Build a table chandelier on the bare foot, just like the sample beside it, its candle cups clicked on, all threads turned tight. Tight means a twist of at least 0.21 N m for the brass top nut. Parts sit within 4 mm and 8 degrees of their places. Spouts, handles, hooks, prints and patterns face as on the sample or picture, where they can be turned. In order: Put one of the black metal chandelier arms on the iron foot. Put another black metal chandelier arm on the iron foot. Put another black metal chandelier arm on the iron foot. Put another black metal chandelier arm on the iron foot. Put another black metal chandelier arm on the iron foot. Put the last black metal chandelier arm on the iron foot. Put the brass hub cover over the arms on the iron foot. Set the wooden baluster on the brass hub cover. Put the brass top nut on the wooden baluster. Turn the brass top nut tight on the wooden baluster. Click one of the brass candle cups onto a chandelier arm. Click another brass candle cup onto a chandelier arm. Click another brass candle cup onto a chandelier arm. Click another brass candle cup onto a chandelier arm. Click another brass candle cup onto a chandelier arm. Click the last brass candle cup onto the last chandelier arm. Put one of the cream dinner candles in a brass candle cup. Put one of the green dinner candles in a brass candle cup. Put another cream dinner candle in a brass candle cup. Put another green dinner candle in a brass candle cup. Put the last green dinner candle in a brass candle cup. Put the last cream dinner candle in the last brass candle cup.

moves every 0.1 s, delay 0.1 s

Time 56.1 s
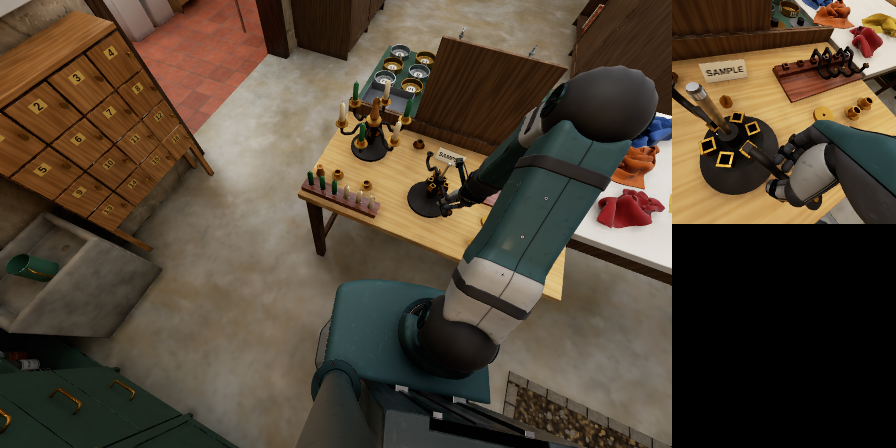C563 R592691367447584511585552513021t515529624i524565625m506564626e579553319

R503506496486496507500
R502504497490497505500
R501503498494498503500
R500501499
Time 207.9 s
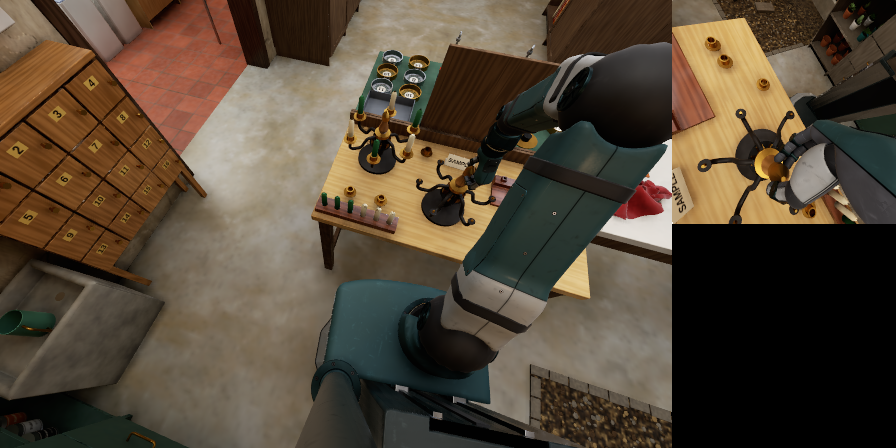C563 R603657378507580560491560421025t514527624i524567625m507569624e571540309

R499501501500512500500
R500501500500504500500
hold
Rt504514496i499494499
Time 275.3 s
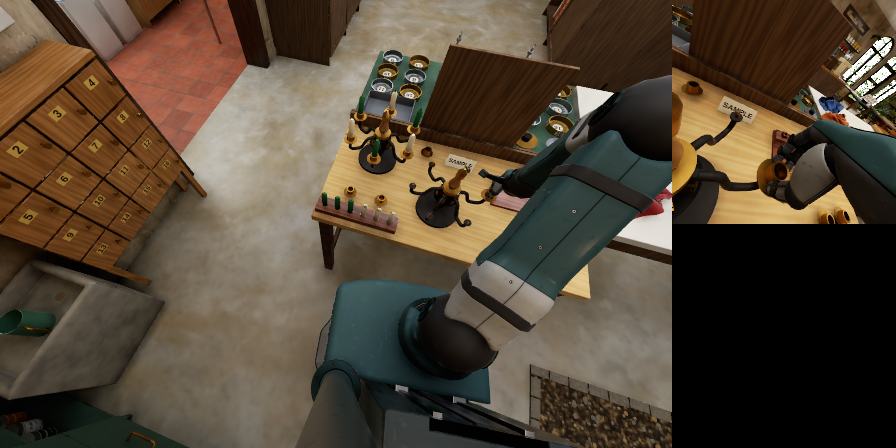C563 R629677371494600505569501572019t514528624i525562625m506562624e587549309

R513498500500502499500
R513498500
R513498500501502500500
R511498500501502500500
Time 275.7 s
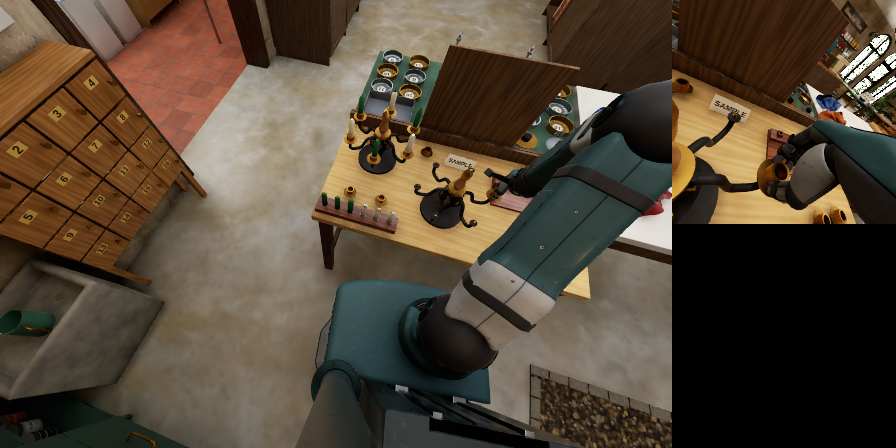C563 R633677371494600505571501570019t513528624i525562625m506562624e589550309

R510498500
R507498500500501500500
R505497500
hold
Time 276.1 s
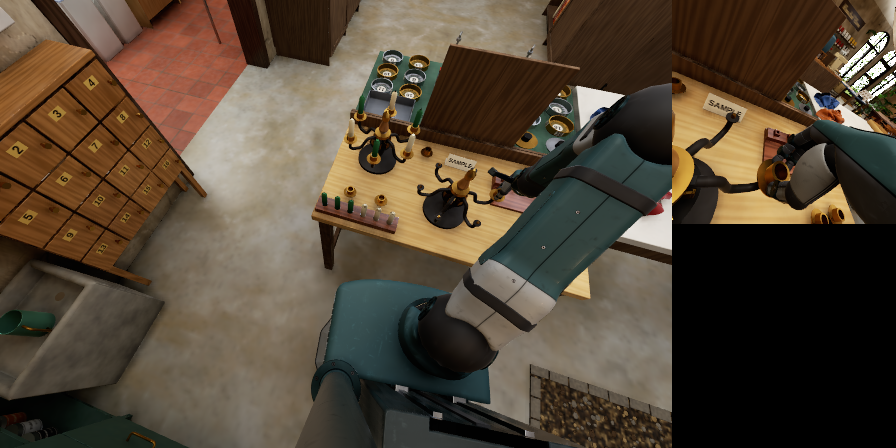C563 R634677371494600505572501570019t513528624i525562625m506562624e590550309

hold
R503498500
hold
hold
hold
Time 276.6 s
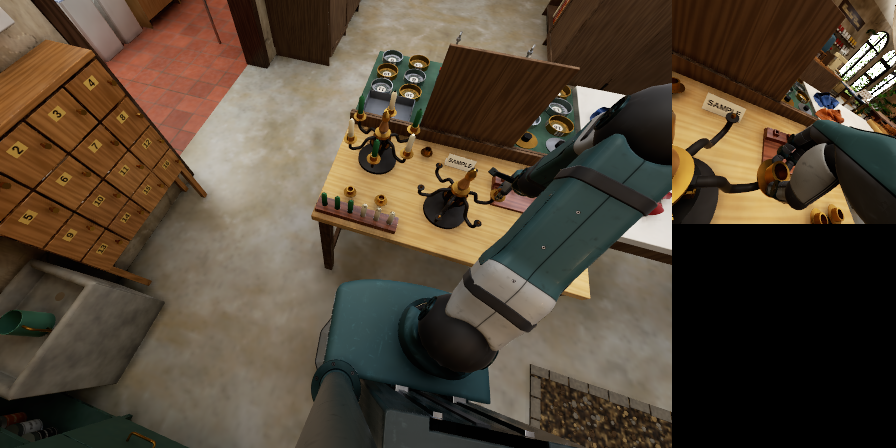C563 R635677371494600505572501570019t513528624i525562625m506562624e590550309

R501500500t505527490m500490496
R500502500t505525491i496488495m500491496
R499502500t505524493i497488496m500492497
Rt505522493i497489496
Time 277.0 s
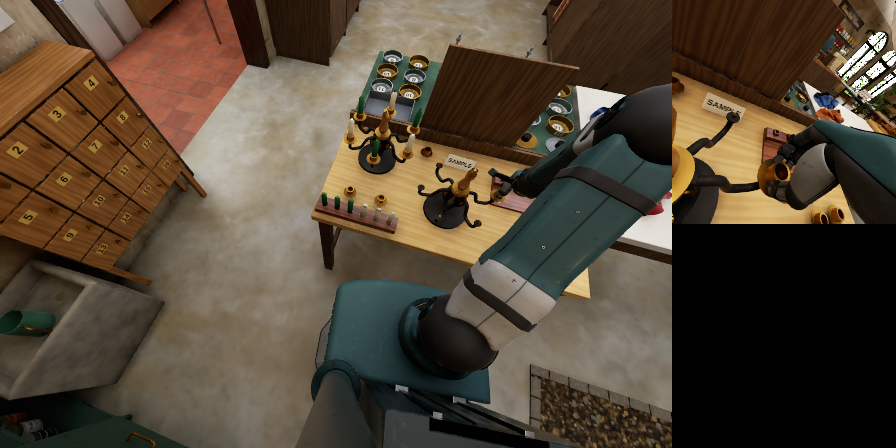C563 R635677371494600505572501570020t513528624i524562625m506563625e590550309

hold
Rt505520493
Rt504515496i498491497m500494497
R500501500t501505499i499497499m500498499
Rt500499500i500501500m500501500
Rt500497500i500503500m500503500
R500499499t500495500i500505500m500505500
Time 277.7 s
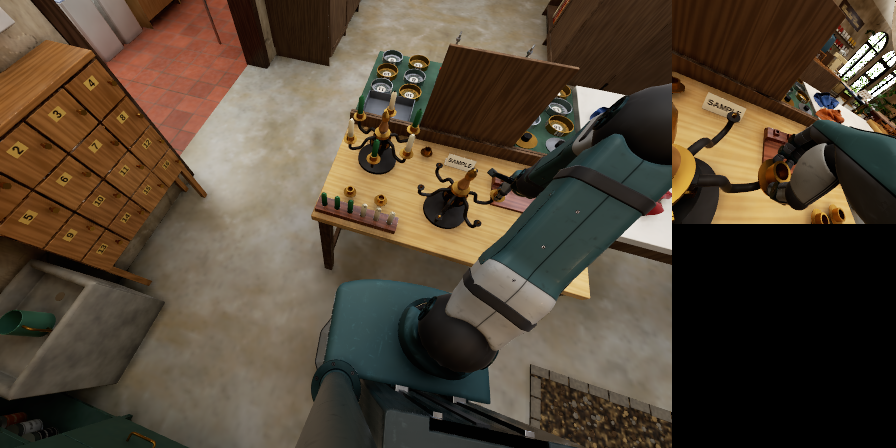C563 R635678371494600505572501570024t512526624i524565626m506565625e590550310

R500495499t502491500i500511499m500510500
R501490500t502494500
R503485499i500505500m500505500
R507484496500501499500
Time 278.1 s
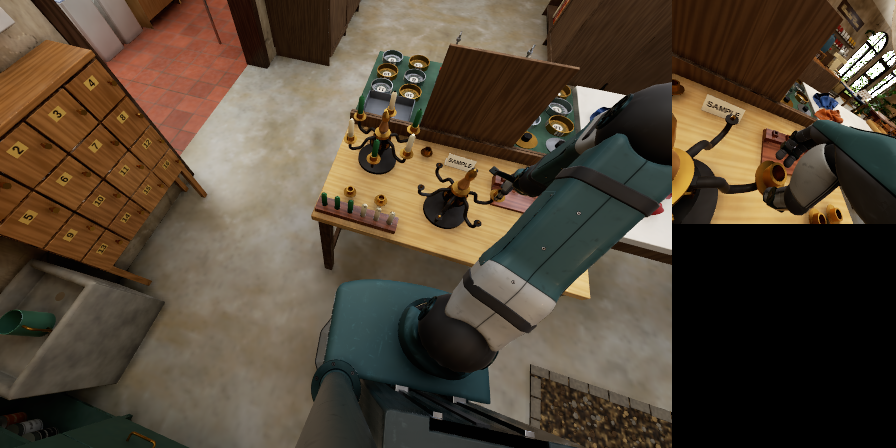C563 R635674370494600505572501569041t514519624i524575625m506575625e588548308

R515493491499502499500
R523504487499503499500
R530516483499505499500
R534524480499506499500
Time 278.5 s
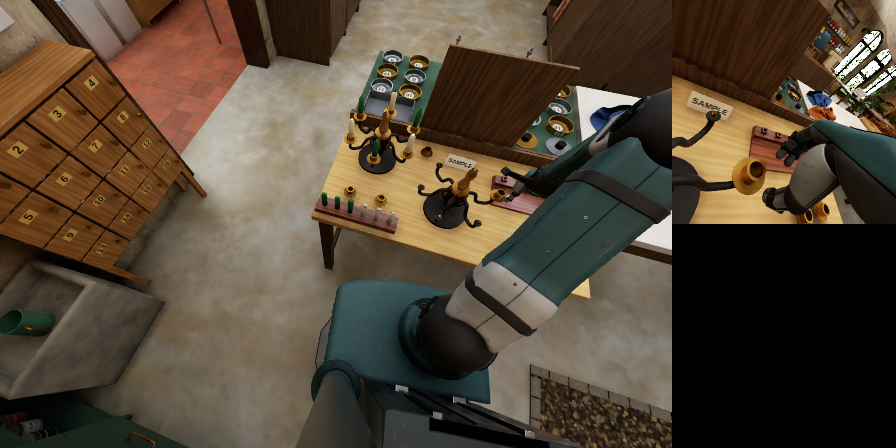C563 R644675365496600504575501566041t514519624i524575625m506575625e593550306

R536527479499505499500
R536528479499505499500
R536528479499505498500
R536528478499505498500
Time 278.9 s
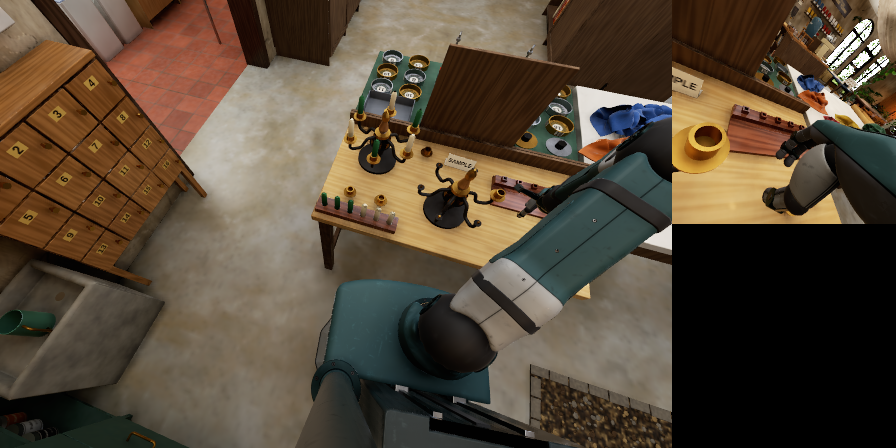C563 R660687357498600503580500559041t514519624i524575625m506575625e604560306

R536528478499505499500
R534528479498504499500
R531525481499503499500
R526520484499503499500
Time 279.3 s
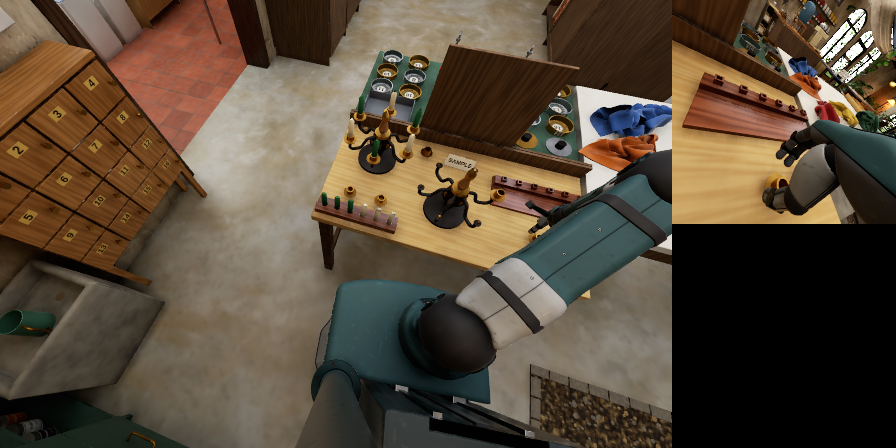C563 R675699348499600500584501554041t514519624i524575625m506575625e614572303

R518513488500502499500
R511508492500501499500
R505504496
hold
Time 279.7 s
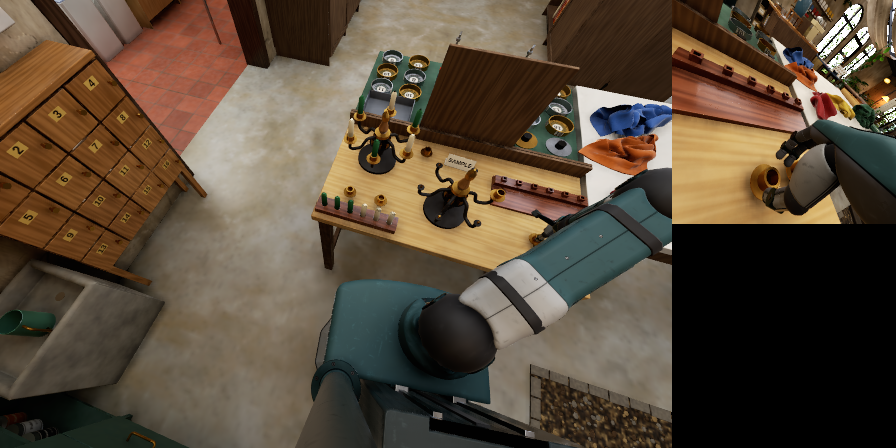C563 R680703345500600500585500552041t514519624i524575625m506575625e617576302

hold
hold
hold
R500505500
R501511500
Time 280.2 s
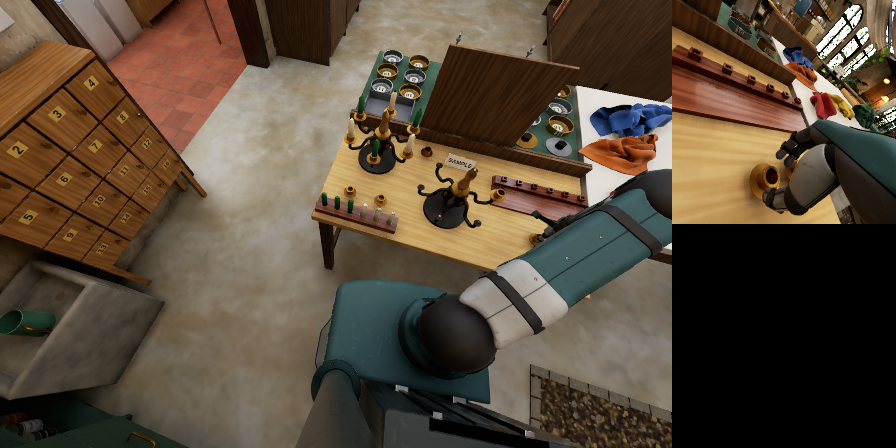C563 R680704345500600500585500552041t514519624i524575625m506575625e617577302

R501514500
R500513500
R500507500
hold
